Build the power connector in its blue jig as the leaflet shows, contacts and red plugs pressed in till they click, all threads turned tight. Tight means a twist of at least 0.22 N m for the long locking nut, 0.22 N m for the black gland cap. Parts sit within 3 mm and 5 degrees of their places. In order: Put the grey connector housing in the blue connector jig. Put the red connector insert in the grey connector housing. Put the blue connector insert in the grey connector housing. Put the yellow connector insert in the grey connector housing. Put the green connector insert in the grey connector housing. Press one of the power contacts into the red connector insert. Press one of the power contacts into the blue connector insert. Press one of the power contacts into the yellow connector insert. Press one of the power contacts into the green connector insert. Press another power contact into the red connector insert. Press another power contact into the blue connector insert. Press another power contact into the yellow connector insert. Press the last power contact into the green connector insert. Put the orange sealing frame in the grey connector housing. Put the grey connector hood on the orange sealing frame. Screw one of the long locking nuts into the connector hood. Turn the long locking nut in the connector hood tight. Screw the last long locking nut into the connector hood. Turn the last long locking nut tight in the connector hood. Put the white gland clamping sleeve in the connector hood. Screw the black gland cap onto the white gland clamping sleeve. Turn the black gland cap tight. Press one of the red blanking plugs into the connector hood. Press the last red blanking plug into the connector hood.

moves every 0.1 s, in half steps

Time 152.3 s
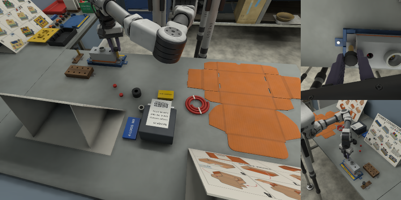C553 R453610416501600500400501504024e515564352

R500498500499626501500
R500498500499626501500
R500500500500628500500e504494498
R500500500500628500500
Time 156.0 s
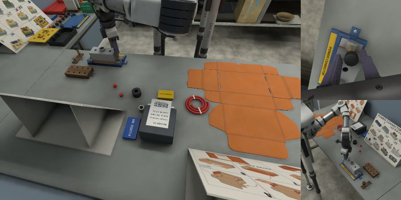C553 R453610416500600500546500411035e520544356

R500500500500374500500e499506499
R500500500500372500500e500500500
R499500501500376500500e494514498
R500500500500392500500e499506499
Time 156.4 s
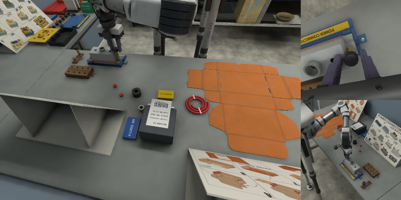C553 R453610416500600500598500478035e520545355

R500500500500416500465
R501500499500450500500
R500500500
hold
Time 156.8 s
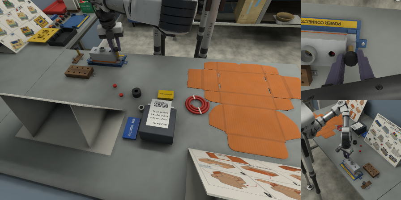C553 R453610416500600500600500509024e520544356

hold
R500500500500500500500
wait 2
R500500500500530500500
R500500500500564500500
R500500500500596500500e492536491
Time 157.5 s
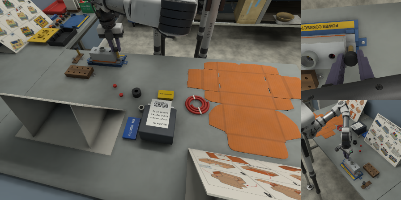C553 R453610416500600500599500488024e520545355

R500500500500614500500
R500500500500624500500
R497500500499626501500e492542491
R497500500499628501500
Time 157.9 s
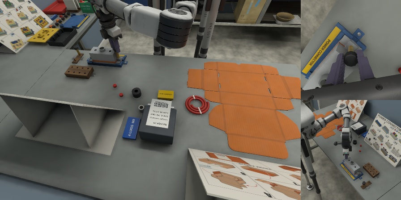C553 R453610416500600500558500419024e518554353

R499500499500628500500
R500500500500628500500e491542495
R499500501500626500500
R499500501500626500500
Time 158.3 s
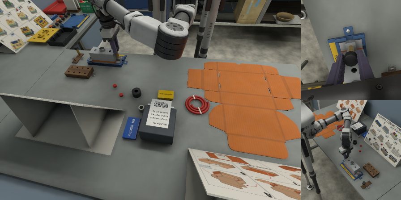C553 R453610416500600500473500404024e516562352

R499500499499628501500
R500500500499628501500e499502501
R500500500499628501500e501492501
R499500501499626501500
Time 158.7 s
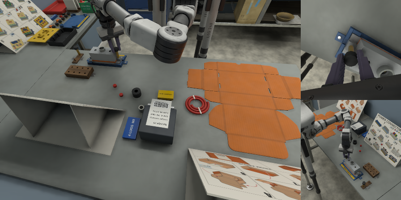C553 R453610416500600500408500460024e516564352

R500500500500626500500e503492500
R500500500500628500500
R500500500499628501500
R500500500499628501500e496510502
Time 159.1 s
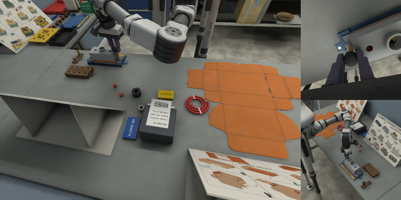C553 R453610416500600500411500546024e515565352

R500500500500626500500e501490501
R500500500500626500500
R500500500500628500500
R500500500500628500500e503492500
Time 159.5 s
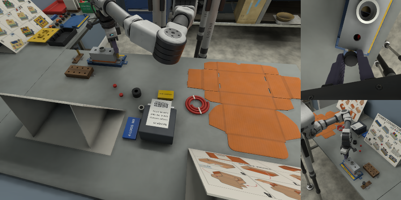C553 R452610416500600500480500598024e515566352

R500500500500624500500
R500500500499608501500
R500500500499586501511
R500500500500550500500
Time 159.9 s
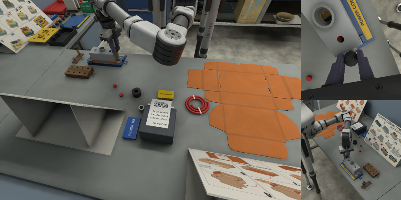C553 R452610416500600500553500585024e515566352

R500500500500520500500
hold
hold
hold
